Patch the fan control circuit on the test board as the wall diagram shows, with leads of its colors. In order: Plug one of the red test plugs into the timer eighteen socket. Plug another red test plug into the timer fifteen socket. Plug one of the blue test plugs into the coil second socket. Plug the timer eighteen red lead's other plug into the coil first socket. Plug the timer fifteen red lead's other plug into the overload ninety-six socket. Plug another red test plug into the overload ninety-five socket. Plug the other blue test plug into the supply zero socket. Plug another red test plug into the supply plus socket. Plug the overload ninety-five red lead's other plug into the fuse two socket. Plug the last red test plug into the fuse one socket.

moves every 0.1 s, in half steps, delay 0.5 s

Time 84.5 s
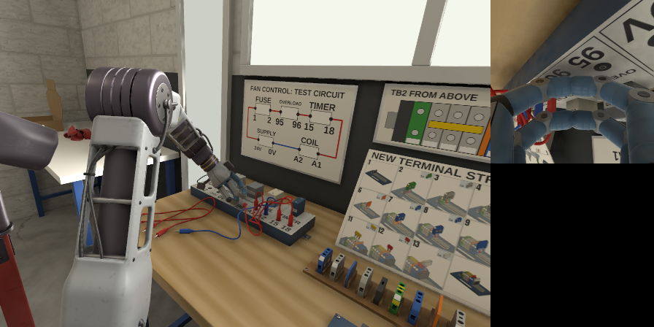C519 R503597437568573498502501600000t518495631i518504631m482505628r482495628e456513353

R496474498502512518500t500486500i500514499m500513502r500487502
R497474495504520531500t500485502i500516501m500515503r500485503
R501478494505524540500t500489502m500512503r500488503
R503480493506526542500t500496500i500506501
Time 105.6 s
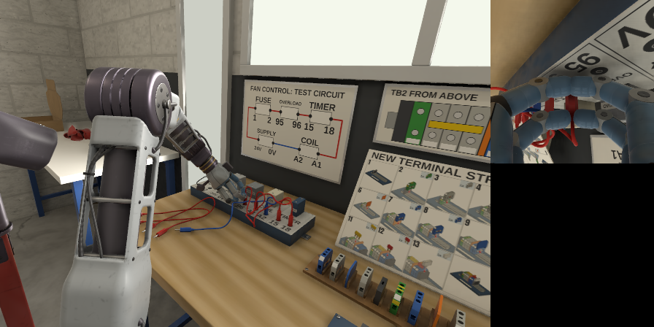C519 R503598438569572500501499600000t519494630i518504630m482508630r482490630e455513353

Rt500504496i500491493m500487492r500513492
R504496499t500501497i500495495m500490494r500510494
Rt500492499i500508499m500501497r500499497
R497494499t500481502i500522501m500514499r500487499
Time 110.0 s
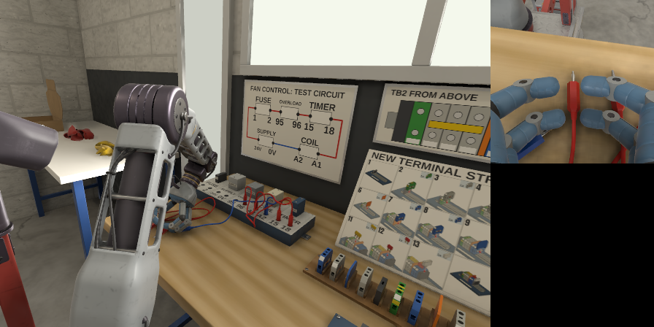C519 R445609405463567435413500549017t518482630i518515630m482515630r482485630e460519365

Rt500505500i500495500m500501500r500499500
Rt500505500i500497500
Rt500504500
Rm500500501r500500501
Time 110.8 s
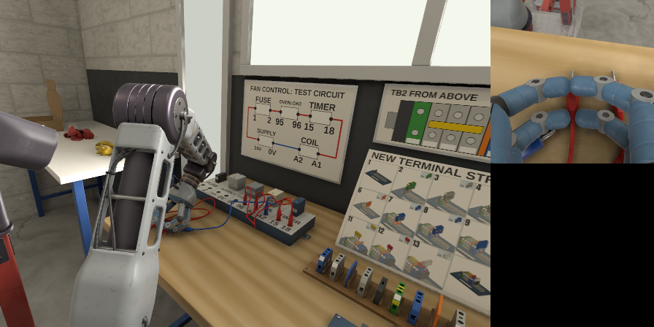C519 R445609405463567435413500549000t518492631i518505631m482510630r482490630e459519365

hold
Rm500497499r500503499
hold
R502496499
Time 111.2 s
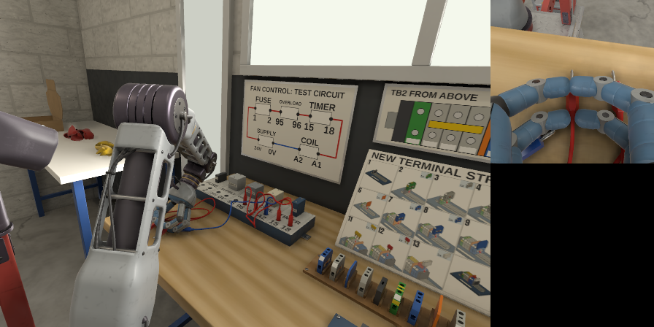C519 R445609405463567435413500549000t518492630i518505630m482510630r482490630e459519365

R502480499
R507456496502506499500t500504498i500494497m500495498r500505498
R518434491507518496500i500493496m500494497r500506497
R530424487511536491500t500505497i500492496m500493496r500507496
R540430485517552486500m500492496r500508496
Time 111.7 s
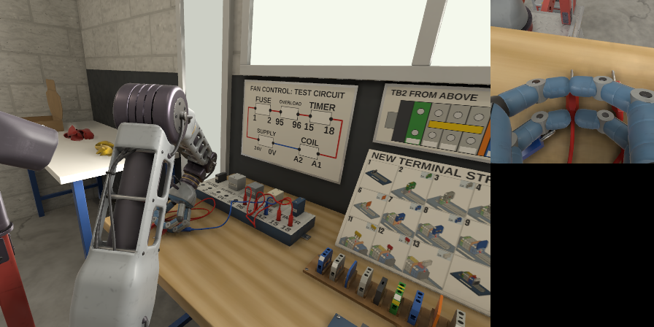C519 R445609405463567435413500549000t518492630i518504630m482510630r482490630e459519365

R545444484519564482500t500505497i500491495
R543456486519570478500t500506496i500491494m500491495r500509495
R542466491515572476500t500507496i500490494m500490494r500510494
R543472493512572475500i500489493m500489493r500511493
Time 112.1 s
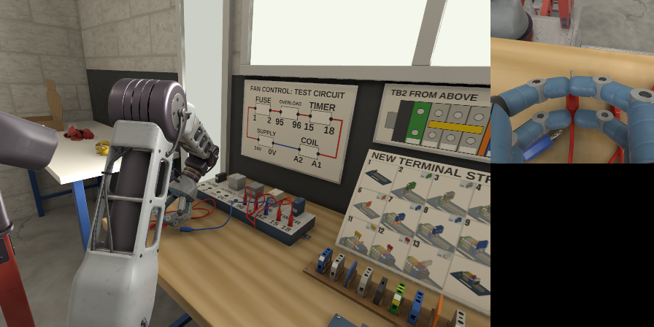C519 R447601404461569439416500554000t518492630i518504630m482509630r482491630e460516359

R544476494508570473500t500508495m500488493r500512493
R544480497506570472500i500488492m500487492
R546484501500570471500t500509495i500487492r500513492
R549484501497570471500t500509494i500486491m500486491r500514491
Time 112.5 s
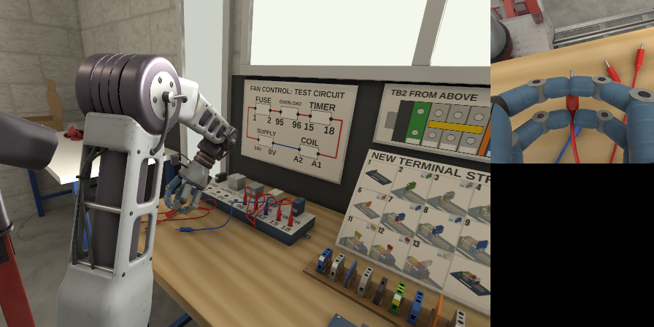C519 R455589402450580468446500584000t518492630i518504630m482509630r482491630e461508337

R551486504492568467500i500485490m500485491r500515491
R558488507489564462500t501510493m500484490r500516490
R565492514482544455500i500484489
R569492521476514446500t500511493i500483489m500483489r500517489
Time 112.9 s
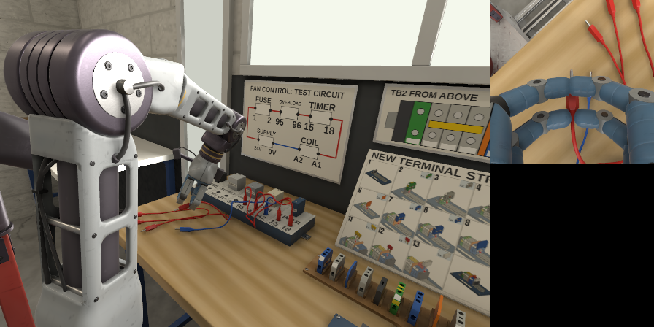C519 R464585402458591497494500600000t518493630i518503630m482509630r482491630e457505318

R565496533473486441500i500483488m500482488r500518488
R554500541477464443500t500512492i500482487m500481487r500519487
R542508552481452446500i500481486
R532514565484448448500t500513491m500480486r500520486
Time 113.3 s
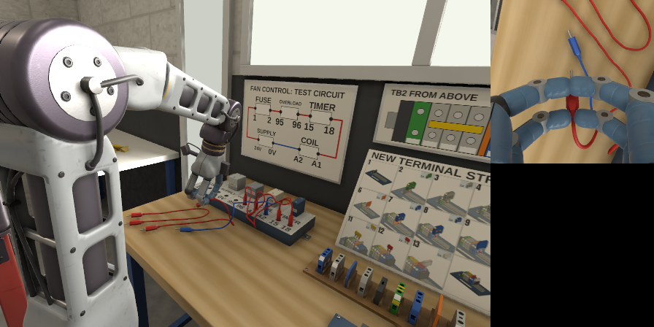C519 R476582403483598507542501591000t518493630i518503630m482509630r482491630e454505311

R522522587488454450500i500480484m500479485r500521485
R511530606492466452500t500514490i500479484
R499534611497478459500i500479483m500478484r500522484
R491534605500488471500t500515489i500478482m500477483r500523483
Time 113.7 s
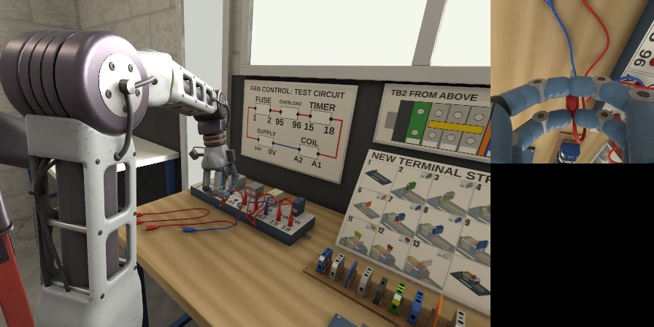C519 R490581408521597492538499592000t518493630i518503630m482509630r482491630e456505322

R488526583502494484500i500477482
R491520554500498493500i500477481m500476482r500524482
R493510529t500516488i500476480m500475481r500525481
hold
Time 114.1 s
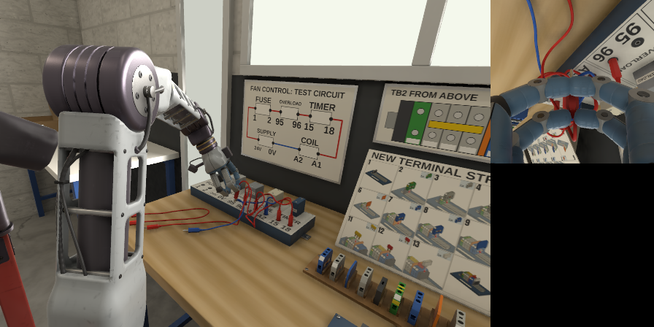C519 R497585425556583496507500600000t518493630i518503630m482509630r482491630e455508337

R499500503t500517487i500475479m500474480r500526480
Ri500474478m500473479r500526479
Rt500517486m500473478r500527478
Rt500518486i500473477m500472477r500528477
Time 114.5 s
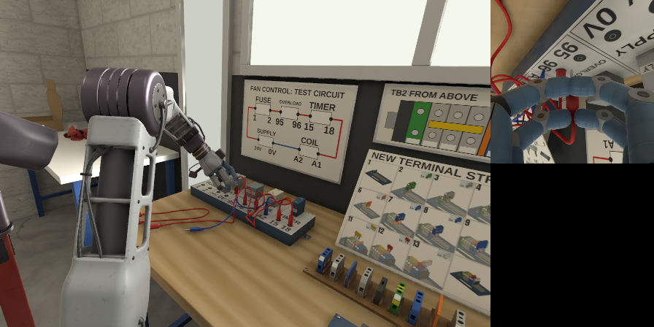C519 R495590443567574499502500600000t518494630i518503630m482509630r482491630e453513354

Ri500473476m500472476
R502504499t500519485i500472475m500471476r500529476
R503510501m500471475r500529475
R504514502
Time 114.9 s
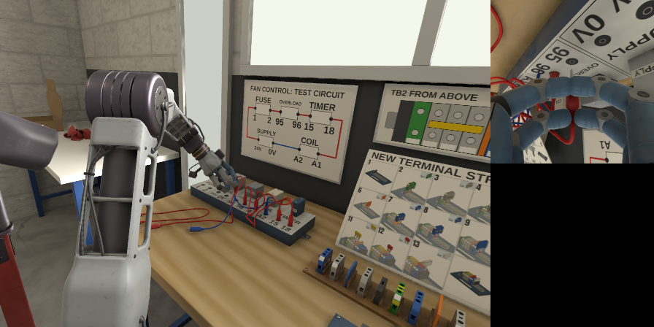C519 R495590445567574499502500600000t518494630i518503630m482509631r482491631e453514356

R501516502
R500516500502500499500
R500518500
R500520500
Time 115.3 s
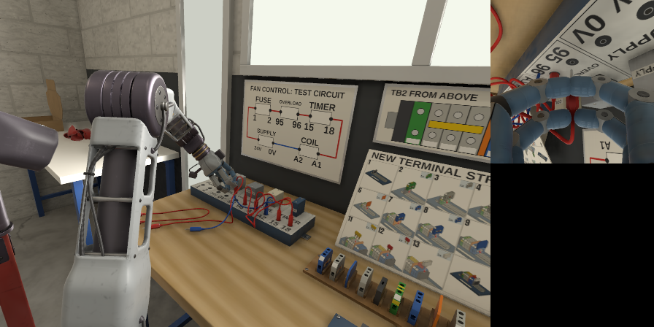C519 R495590445567574499502500600000t518494630i518503630m482509631r482491631e453514356

R500524500
R503526501
R504528499r500529476
R506530498m500471476
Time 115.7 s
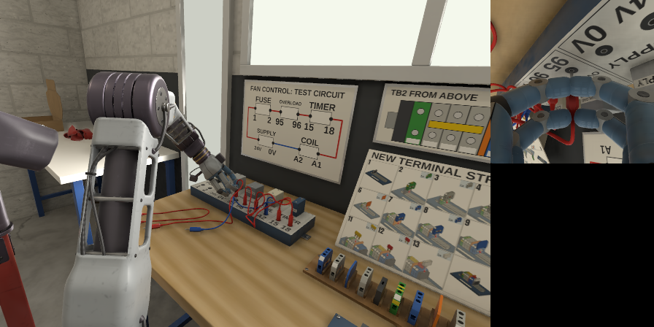C519 R495594445568574499502499600000t518494630i518503630m482509631r482491631e453515357

hold
R502514499r500529477
R500502500
R500498500
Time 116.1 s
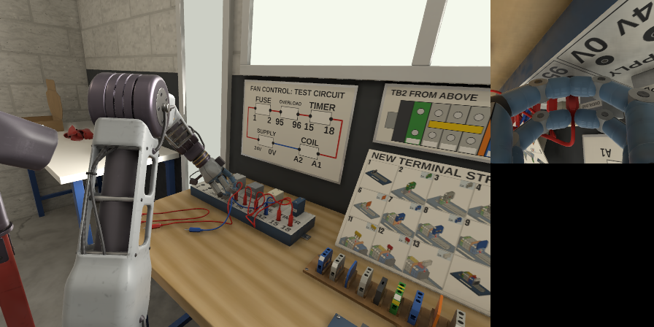C519 R495597445568573500502498600000t518494630i518503630m482509630r482491630e453515358

R500498500
Rr500529476
R500498500m500471475
hold
Rt500516487i500475479m500474479r500525479
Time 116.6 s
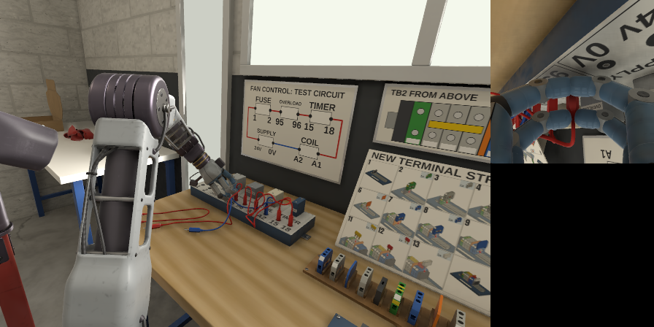C519 R495597445568573500502499600000t518494630i518503630m482509630r482491630e453515358

Rt500502496i500492491m500489490r500510490
R494494499t500486500i500515499m500509498r500490498
R486486497t500480502i500523501m500517500r500482500
R471476488499500506500m500521502r500480503
R457464476500500514500m500512502r500488502
R452458460500500529500
R458462448499500546500
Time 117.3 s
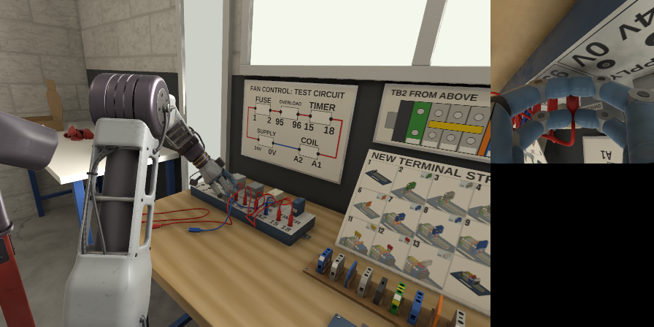C519 R495597445568574500502499600000t518493630i518503630m482509631r482491630e453515358

R471470442500502558500t500500499
R478476442499502560500
R485482445501500562500
R491488446501500562500r500501500
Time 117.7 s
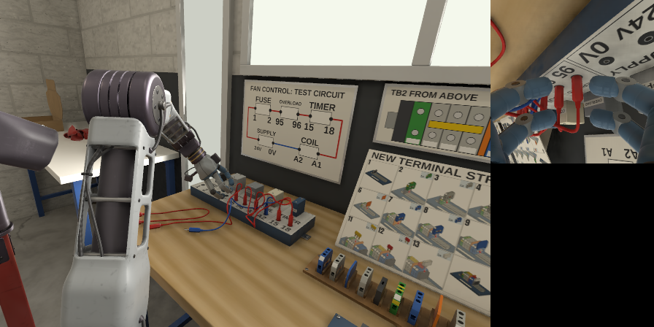C519 R490593442565576500502499600034t518474631i518524630m482527630r482474630e452513354

R497492449499500563500
R501498451499500563500
R505504453501502562500
R507510457501502562500m500499500
